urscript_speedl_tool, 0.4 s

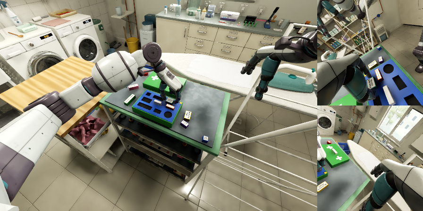R 348 299 367, 0 100 0, 14 0 99, 119, tips 21 -14 152, 30 130 154, 6 130 155. L 61 491 458, 0 100 0, -91 0 41, 26, tips 21 -26 153, 22 -90 155, 9 -55 83. Camera 575, 0 77 64, 100 0 0

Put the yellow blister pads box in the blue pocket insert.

speedl(in_tool([0.000, 0.000, 0.000, 0.00, 0.00, 0.00]), a=5) # right
rq_move(0) # right
set_thumb([0.000, 0.000, 0.000]) # right
set_index([0.000, 0.000, 0.000]) # right
set_middle([0.000, 0.000, 0.000]) # right
speedl(in_tool([0.007, -0.031, -0.054, 0.00, 0.00, -0.04]), a=5) # left
rq_move(190) # left
set_thumb([0.000, 0.000, 0.000]) # left
set_index([0.000, 0.000, 0.000]) # left
set_middle([0.000, 0.001, 0.015]) # left
